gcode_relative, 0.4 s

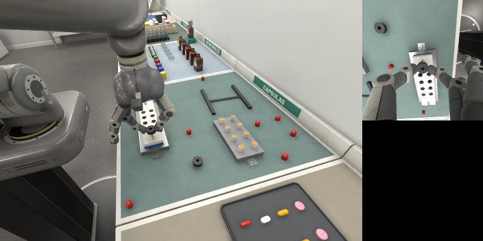R 361 -95 82, 1 1 -100, -98 20 -1, 20, tips 0 -23 175, 30 95 176, 0 21 177, -30 100 174. Base. Camera 361 -472 407, 18 74 -65, 96 -28 -6

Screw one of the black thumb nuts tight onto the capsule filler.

G91 G1 X-0.2 Y-2.0 Z0.1 A0.1 B0.2 C0.5 S5.8
